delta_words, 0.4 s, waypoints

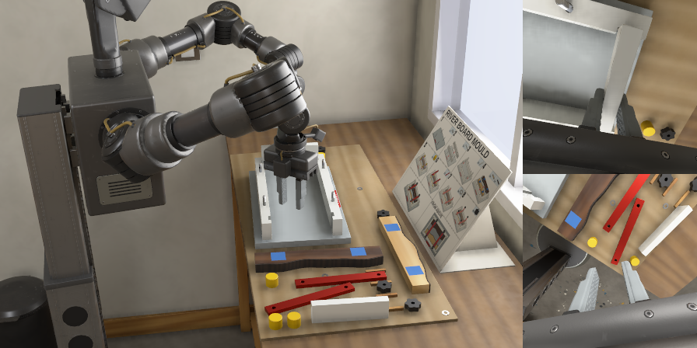R 38 768 1377, 0 100 0, 82 0 -57, 34. L 51 914 1946, 0 100 0, -5 0 100, 19. Base. Camera 1904, -2 45 89, 100 4 0

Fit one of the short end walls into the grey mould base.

R right 0 L down 6 near 1 close 19 B500500500
